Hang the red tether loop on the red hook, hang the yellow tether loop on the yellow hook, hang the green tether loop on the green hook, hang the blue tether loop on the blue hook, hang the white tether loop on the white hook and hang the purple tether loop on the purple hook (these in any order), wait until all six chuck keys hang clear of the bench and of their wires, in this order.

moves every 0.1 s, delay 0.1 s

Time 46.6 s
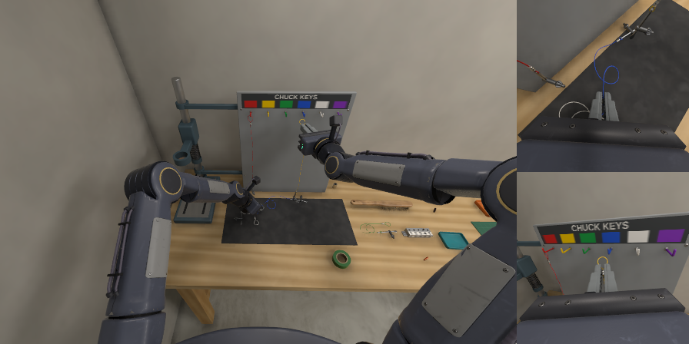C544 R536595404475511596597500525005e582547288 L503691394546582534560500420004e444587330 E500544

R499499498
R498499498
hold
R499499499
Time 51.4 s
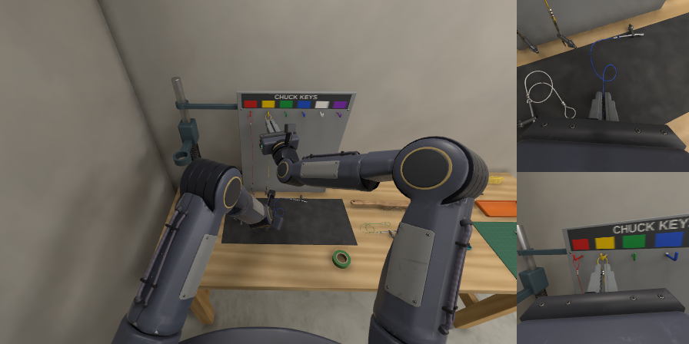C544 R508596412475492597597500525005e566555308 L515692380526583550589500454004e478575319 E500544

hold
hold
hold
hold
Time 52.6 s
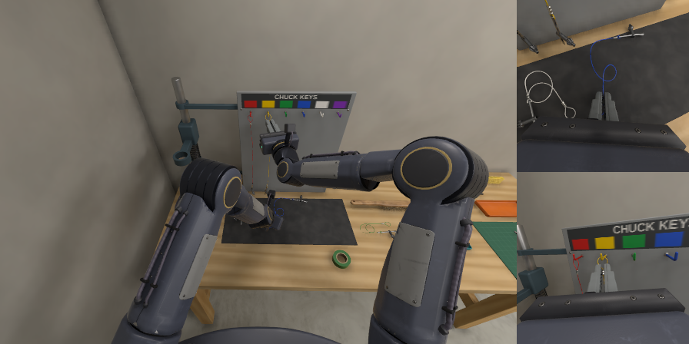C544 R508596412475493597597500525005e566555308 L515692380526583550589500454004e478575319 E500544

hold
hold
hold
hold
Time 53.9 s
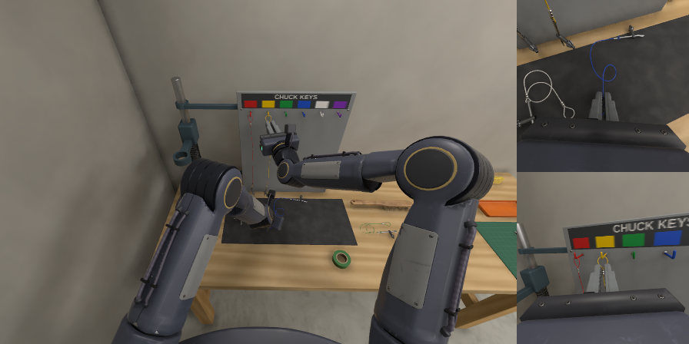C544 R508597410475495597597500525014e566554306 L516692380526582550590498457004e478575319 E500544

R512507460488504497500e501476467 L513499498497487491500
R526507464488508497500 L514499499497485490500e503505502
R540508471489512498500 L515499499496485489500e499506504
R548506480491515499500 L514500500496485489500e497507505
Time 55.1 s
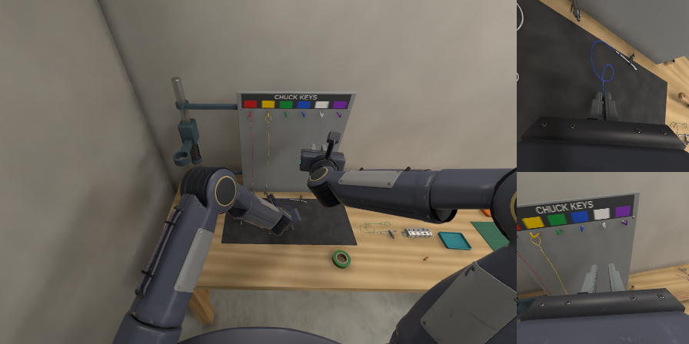C544 R546603387514526595599500486020e572539279 L533692381528578556587455519004e475583325 E500544

L511499504496486489500e492516509
L510499505497485489500e492516508
L511500505497485489500e491520509
L510500506497485490500e489522509
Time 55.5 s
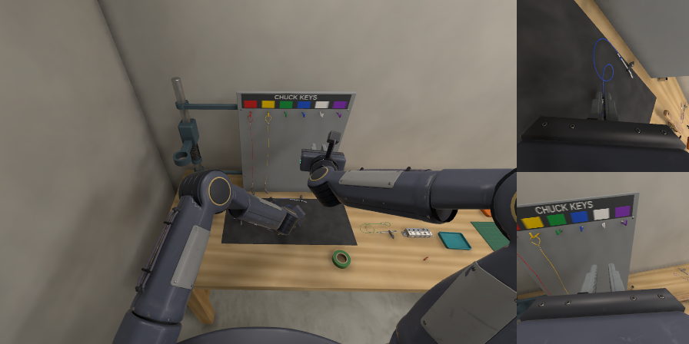C544 R546603387514526595599500486020e572539279 L537692384528576558573444538004e471590328 E500544

L510500506497485489500e491525509
L510500507497485489500e491526508
L509499508497485489500e493526507
L509499508497485489500e494524505
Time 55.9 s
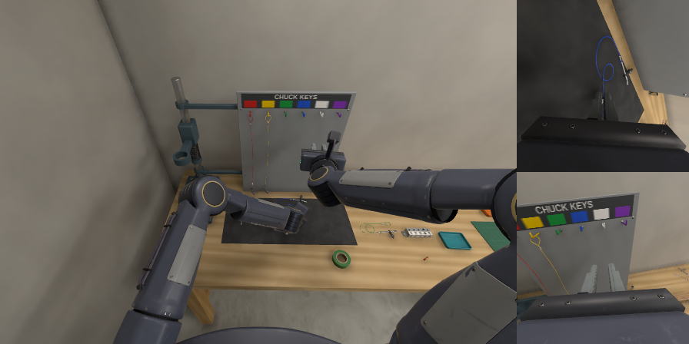C544 R546603387514526595599500486020e572539279 L542693387526575561554437555004e467599332 E500544

L508499508497486490500e495524504
L507500506498489491500e498521503
L504500505498491494514e498515501
L502499502499495497512e501510501
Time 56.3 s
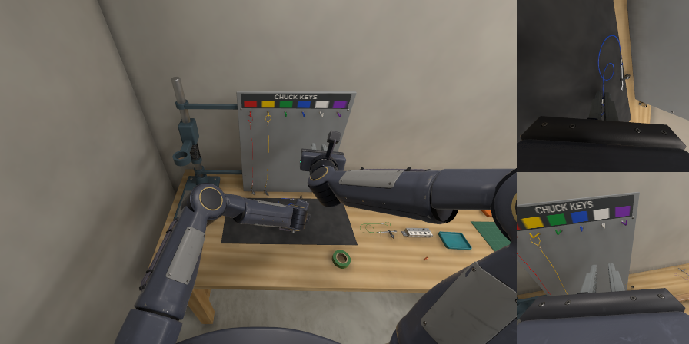C544 R546603387514526595599500486020e572539279 L545693390525574562534433566004e466609334 E500544

hold
hold
hold
hold
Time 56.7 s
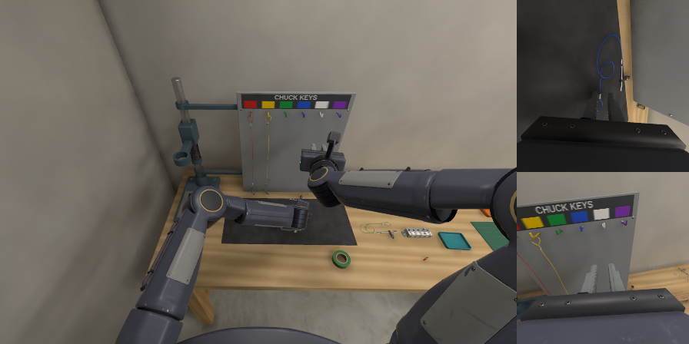C544 R546603387514526595599500486020e572539279 L545693390524574562531433568016e466611334 E500544

L499497498
L497490493e491497501
L494480486500500500504e483498503
L489471479500501500500e471500504
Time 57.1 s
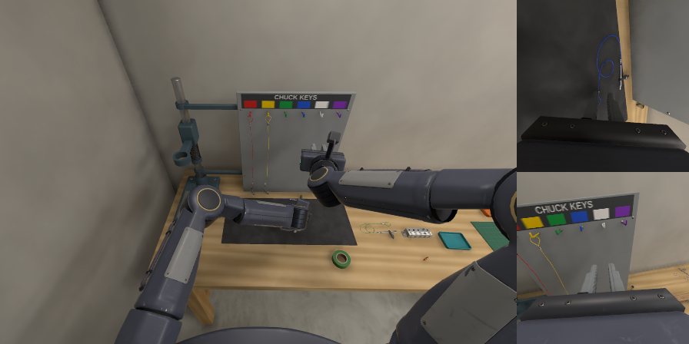C544 R546603387514526595599500486020e572539279 L545691389524574562531433568016e464610334 E500544

L485467476499504502500e464498503
L478475479498509506500e465492501
L473484483497513509500e468484499
L470490486496515511500e472483498
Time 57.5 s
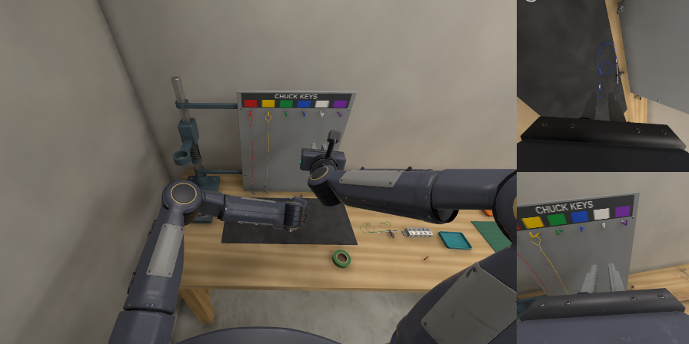C544 R546602387514526596599500486020e572539279 L538679380525577559540436566020e452608335 E500544

L470493488497516511500e473481496
L471494488498516511500e477482495
L470493488499517512500e480476493
L471492489500517512500e481475492
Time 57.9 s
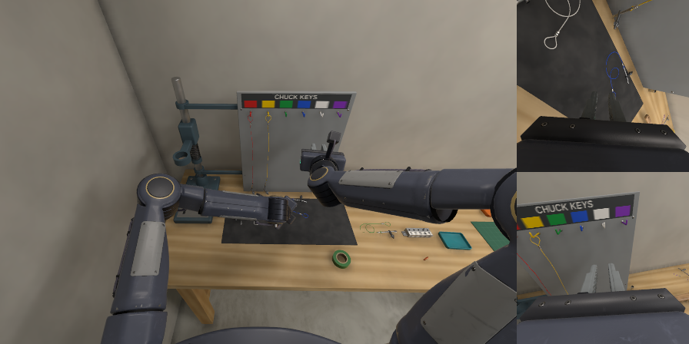C544 R546603387514526595599500486020e572539279 L526676375525583550563447556020e440601333 E500544

L472493490501516511500
L472493490502516511500
L472493489503516511500
L474493490504516510500
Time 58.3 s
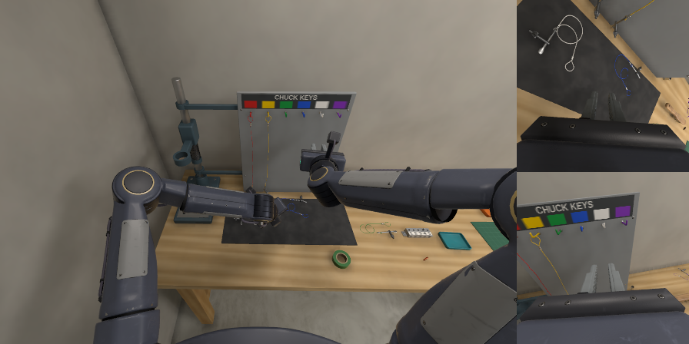C544 R546603387514526595599500486020e572539279 L514674371523586547582457538020e432592330 E500544

L476494491504515509500
L480495493503512507500
L486496495503508505500
L493497497502504503500
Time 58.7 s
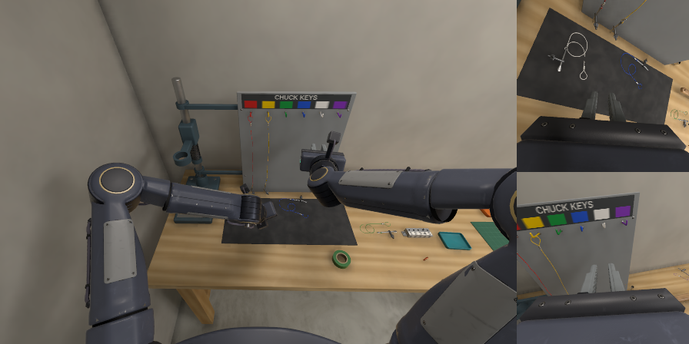C544 R546603387514526596599500486020e572539280 L506672368522586547592466519020e426585326 E500544

hold
hold
hold
hold
R500505498498504500500 L495497498501503501500
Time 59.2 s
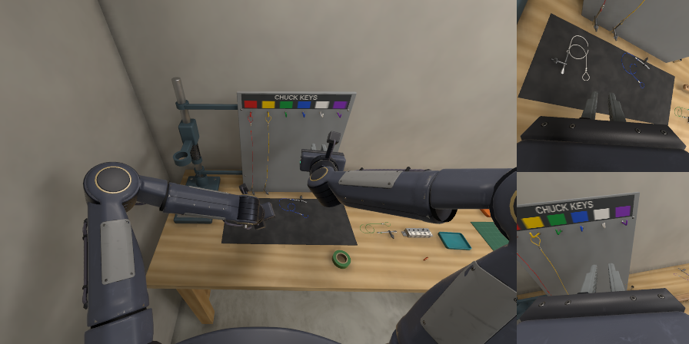C544 R546603387514526595599500486020e572539280 L504671368521586547593468517020e425584325 E500544

R501512498496508501500 L490495496503506503500
R501519498493512502500 L484492495504510505500
R502523498492514503500 L481490493505513506500
R502527497491516503500 L478488492506514507500
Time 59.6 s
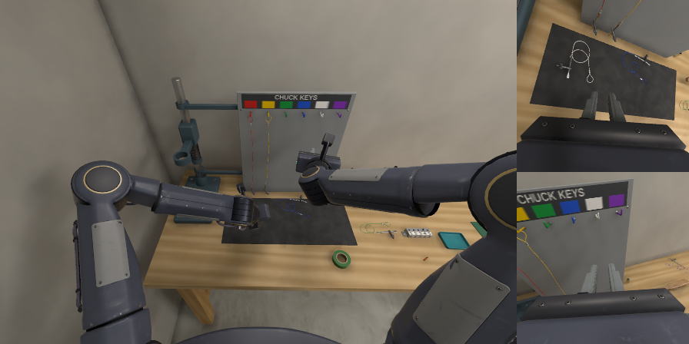C544 R547609387525533591596500473020e569540283 L500669367522585548596472505020e422581322 E500544

R502528496491517503500 L478488492507515507500
R502528496491518504500 L478488493508515506500
R502528497491518505500 L478488493508515506500
R502528498492518505500 L479488493508515505500e480488479
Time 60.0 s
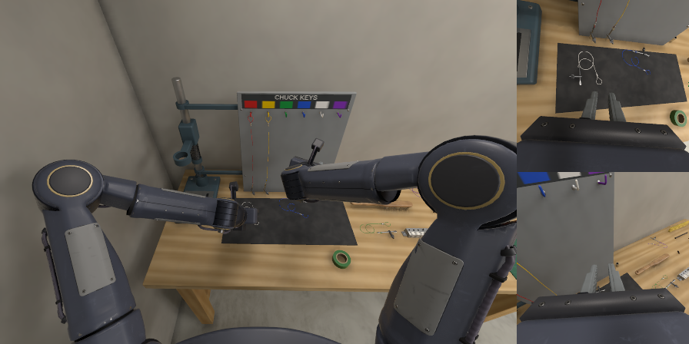C544 R548620386544546578587500451020e562543293 L491664364525582552597481483020e415574315 E500544

R502529498493518505500 L479488493508515505500e479489477
R501528498494517505500 L480488493509515504500e481489476
R501529498494518506500 L480487493509515504500e482487474
R501528499495518506500 L482489492508514503500e484489475
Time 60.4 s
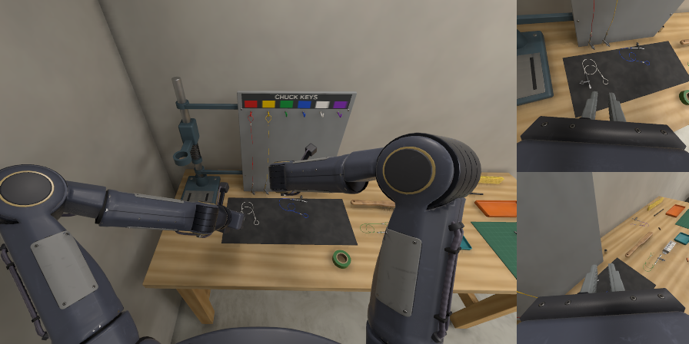C544 R548632386557556560572500431020e556549303 L483659361531577556591492460020e407569305 E500544

R501529500495519506500 L484490493508513502500
R501529500496518505500 L488492495506511501500
R501530501497519506500 L491494496504508501500
R501529501498518506500
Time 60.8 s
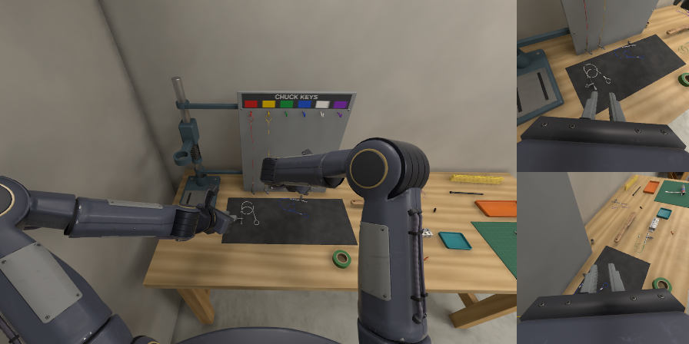C544 R548645386566565539551500414020e551558313 L476655359539572557583499445020e401564295 E500544

R500529502498518505500 L499499498
R500529502498519505500
R500530503498520505500
R500529503499519505500
